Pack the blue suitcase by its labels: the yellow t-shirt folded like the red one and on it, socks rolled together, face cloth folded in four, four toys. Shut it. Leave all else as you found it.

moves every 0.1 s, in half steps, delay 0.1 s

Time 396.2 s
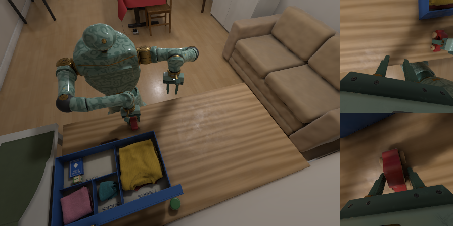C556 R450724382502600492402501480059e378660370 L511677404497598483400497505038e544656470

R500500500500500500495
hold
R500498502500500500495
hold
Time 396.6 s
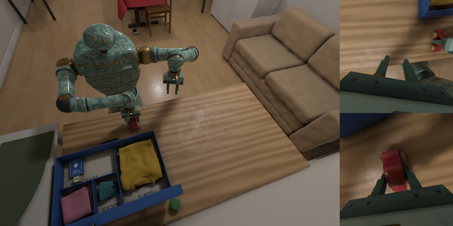C556 R450724381502600492402501480049e378660370 L511677404497598483400497505038e544656470

R498498502498500500495
hold
R500500500500500500495
hold
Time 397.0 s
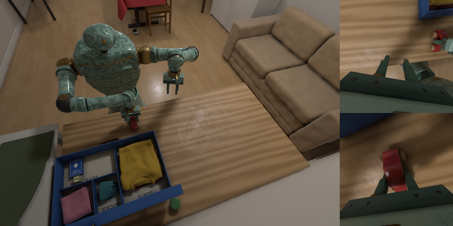C556 R450724382502600491402500480039e378660370 L511677404497598483400497505038e544656470

hold
hold
R500500500500500500495
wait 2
R498480502
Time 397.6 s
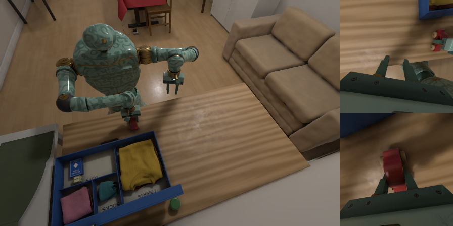C556 R450724381502600491402500480038e379660370 L511677404497598483400497505038e544656470

R498460500
R496438499
R492426497
R484424487500498500500
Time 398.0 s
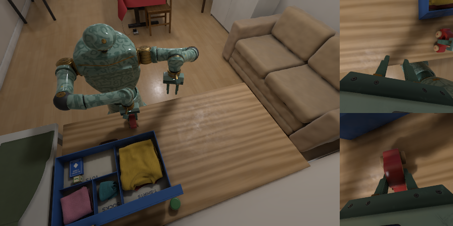C556 R449714381502600491402500480038e378656371 L511677404497598483400497505038e544656470

R478430474
R473440459500498502500
R469450448
R466462439500498500500
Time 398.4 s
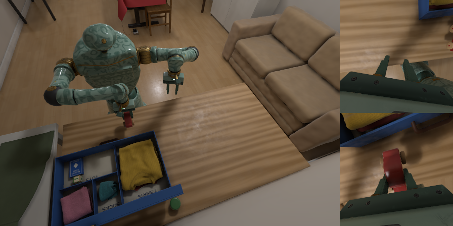C556 R445701375502600492402500478038e373647371 L511677404497598483400497505038e544656470

R465472435
R463482432500498500500
R464490430500496502500
R466496429498496502500
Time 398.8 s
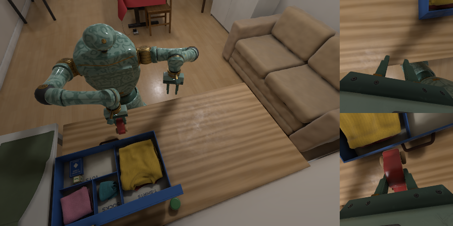C556 R438696362502600492403500477038e365643370 L511677404497598483400497505038e544656470

R466496429498496500500
R466496429
R466496429498496500500
R468498427
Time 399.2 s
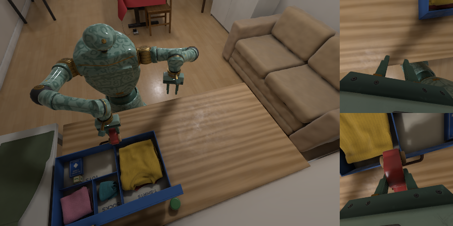C556 R432695347503600492403500474038e360644369 L511677404497598483400497505038e544656470

R470496428500496502500
R470498428
R472500428498498500500
R474510430498498500500
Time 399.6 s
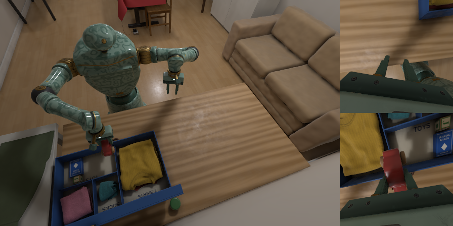C556 R425695329502600493404500471038e361644369 L511677404497598483400497505038e544656470

R477520437
R484524452
R490522468
R497512485
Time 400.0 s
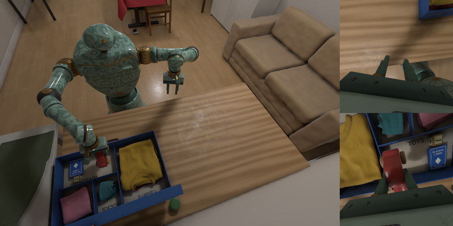C556 R421699317503600493404500471038e365648369 L511677404497598483400497505038e544656470

hold
hold
hold
R500510502
R500526502
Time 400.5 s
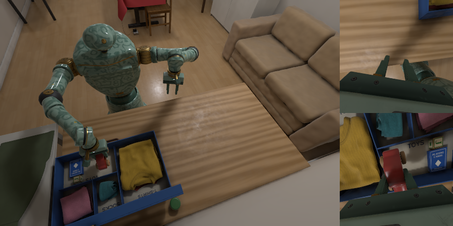C556 R421701316503600492404500471038e366650369 L511677404497598483400497505038e544656470

R498542502
R498550502
R498556502498500500500
R500554502
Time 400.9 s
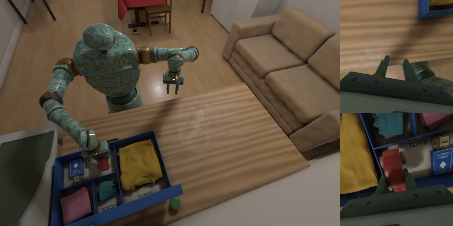C556 R421709316503600492404500471038e365654367 L511677404497598483400497505038e544656470

R500542502
R500530502
hold
hold
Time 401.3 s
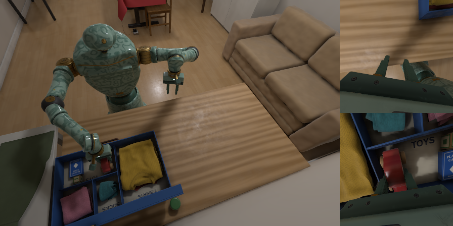C556 R421719316503600491404500471038e364659366 L511677404497598483400497505038e544656470

R498498500
hold
hold
hold
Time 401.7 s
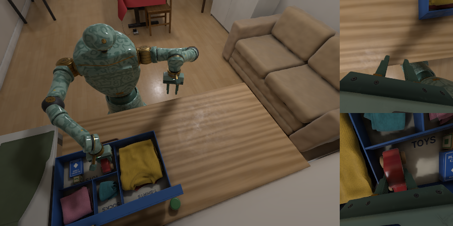C556 R421719316503600491404500471038e364660366 L511677404497598483400497505038e544656470

R500498502
R500500502
R500504502
R500508500
R500510500
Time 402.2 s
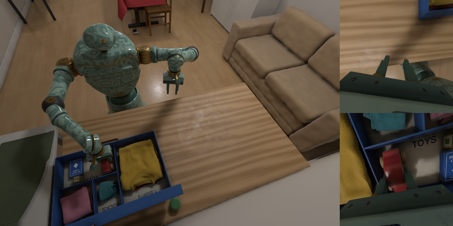C556 R421720316503600491404500471038e363660366 L511677404497598483400497505038e544656470

R500510502500498500500
R500508502
R500506502
R500498502
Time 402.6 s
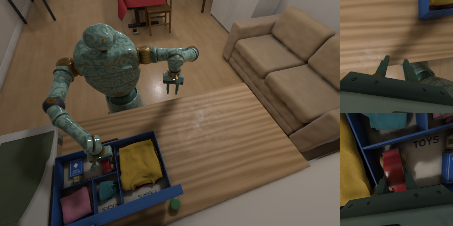C556 R421722316503600492405500470038e364661366 L511677404497598483400497505038e544656470

hold
hold
hold
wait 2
R500498500500500500510
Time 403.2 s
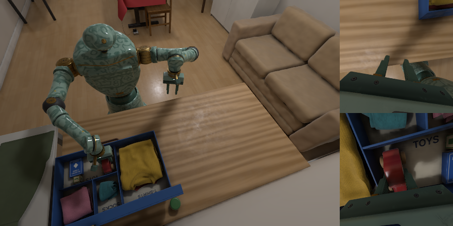C556 R421722316503600491405500470038e364661366 L511677404497598483400497505038e544656470

hold
R500498502500502500500
R500498502500502500506
R500494502
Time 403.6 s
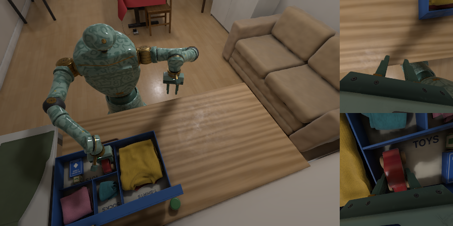C556 R421722316503600492405500470048e364661366 L511677404497598483400497505038e544656470

R500486502
R498468502
R497452504
R497444506
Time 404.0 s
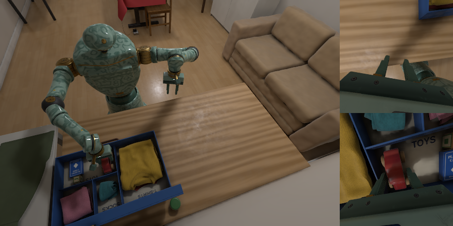C556 R421718316503600491404500471054e364660366 L511677404497598483400497505038e544656470

R497442508
R492444511
R488448512
R486458512
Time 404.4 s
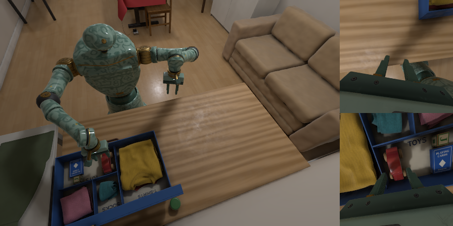C556 R419706317503600491404500471054e362653367 L511677404497598483400497505038e544656470

R488472510
R493486505
hold
R500498500
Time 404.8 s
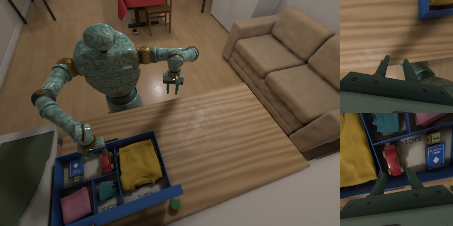C556 R417701319503600491404500471054e359649368 L511677404497598483400497505038e544656470

hold
R497496504 L502498502500500500504
R488490510 L517500507498502500500
R474482518 L536504515494506501507
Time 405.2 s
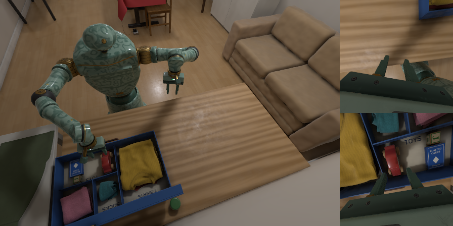C556 R417701319502600492404500471054e359649368 L512677404497598483400497505042e544656470

R460472527 L555508524491508503500
R449466535 L568510529489510502505
R442462540498500500500 L576510528489512502500
R441464544 L576510528489512502504
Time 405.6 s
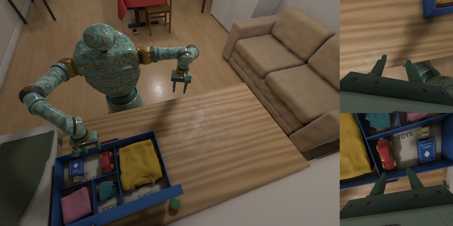C556 R410696324503600491404500471054e348645368 L522679408494597477401497511052e545660481

R438466548 L574510528489510502500
R436470549 L575510526488510500500
R436472549 L573510523488510500500
R436472551 L569510521487508502505
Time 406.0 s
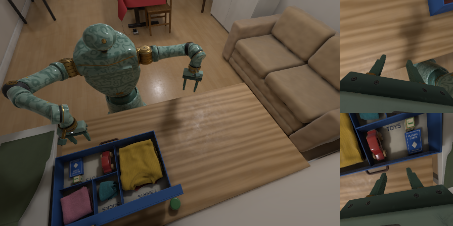C556 R395689334503599489404500470054e331641373 L540682415490595469402497520056e544664494

R435472553 L567510520487508502500
R435474553502500500500 L567510520488508500503
R437476554 L565510520488508500500
R437478556 L562510519489506502500
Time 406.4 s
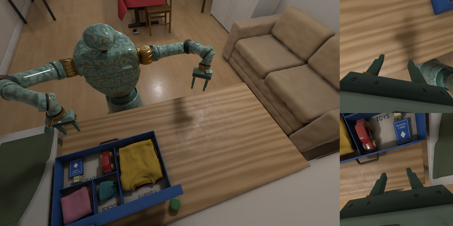C556 R381683345503599489404500471054e316639379 L555684419487591461404498527064e542664502

R437480556 L560508517489506502500
R437480556 L556508514488506500505
R437482558 L554508514488506500500
R441484556 L550508513490506500500
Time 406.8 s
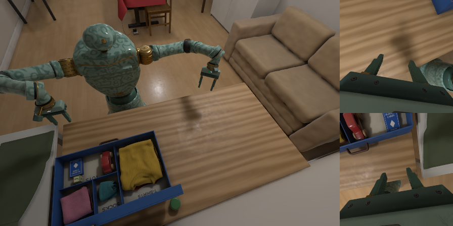C556 R368679356503599489404500470054e303640388 L567686422484587454405499532069e541665504

R453488546 L539506511492506501500
R466492532e474518522 L525504507494504501500
R483496517 L514502502
hold
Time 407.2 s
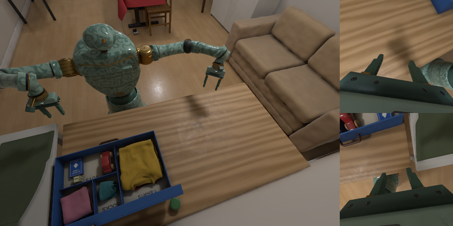C556 R359677365503599490404500470054e294644396 L575687424481585450406500535069e541665504

hold
hold
B500500499
B502503493
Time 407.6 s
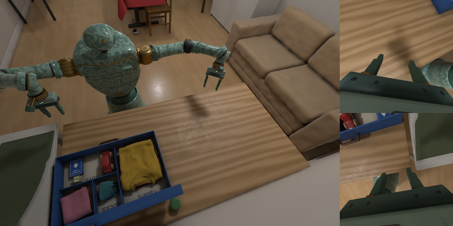C556 R359677365503599490404500470054e294644396 L575687424481585450406500535069e541665503

B506508482
R500500500 B511513469
B515518457
B519523446
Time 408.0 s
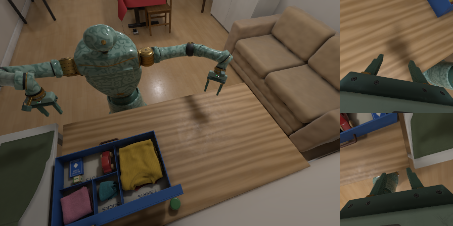C556 R356677366502599490403500475054e292644400 L575687414479585451408500540069e545665495

B522526437
B525529431
B526530427
B527530426
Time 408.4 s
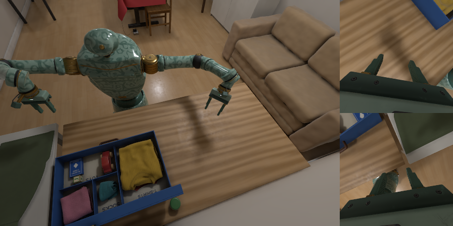C556 R345677370500599490400500496054e290644414 L569687373469585457418500558069e556665463

B526530428
B524528433
B521525439
B518522448
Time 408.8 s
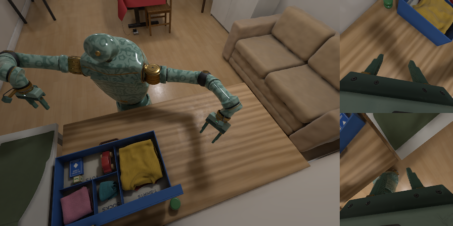C556 R335677376498599490401500516054e290644432 L555687333461585464432500573069e560665424

B515518459
L502498502 B510512472
B505506485
hold
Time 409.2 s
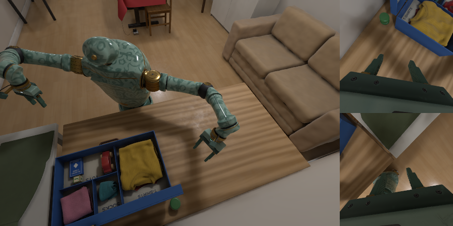C556 R331677380497600491404500527054e292644442 L545688314457585469440500580069e559665400

hold
hold
hold
hold
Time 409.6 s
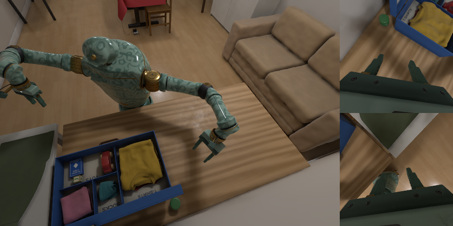C556 R330677381497599490404500527054e292644443 L544687313457585468440500580069e559665398

L500500500500500500503
L499510486498500502500
L497520471497500506500
L494532454494500509500
L490538443492500511503
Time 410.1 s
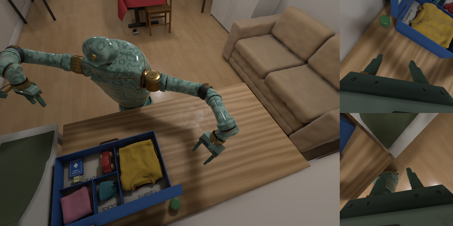C556 R330677381497599490404500527054e292644443 L544689311457584468440500580072e558665397

L485542438492500511500
L481540438490500510500
L477540437490500508500
L473538438492500509500
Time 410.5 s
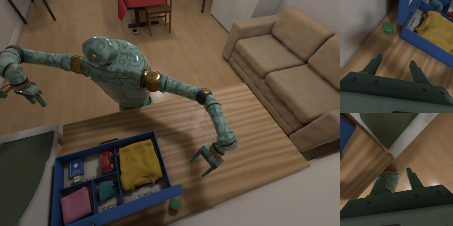C556 R330677381497599490404500527054e292644443 L542697299450579464441499581075e555666388

L468538439495500507500
L466536441495500505503
L462534442495502503500
L459530444495502505500
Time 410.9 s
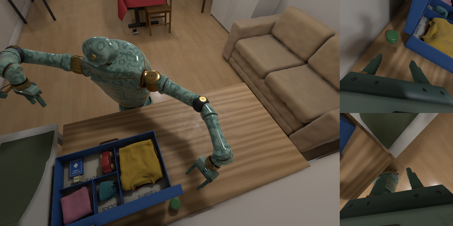C556 R330677381497599490404500527054e292644443 L535706285445574461441499581078e549669377

L455530443495500505500
L453526447495500503500
L461520458498500502500
L472514473498500502500
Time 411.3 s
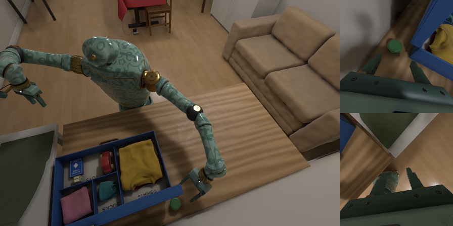C556 R330677381497599490404500527054e292644443 L527712274442571459442500582078e540673365

L486506487
hold
hold
L500498500
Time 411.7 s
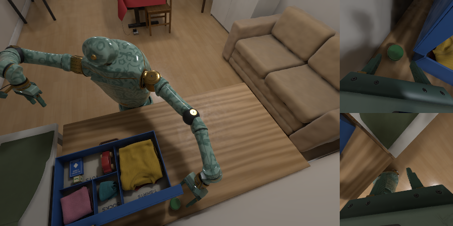C556 R330677381497599490404500527054e292644442 L522715269441570459443500582078e536674361

hold
hold
L494504497e492512497
L489512492500500502497e486516489
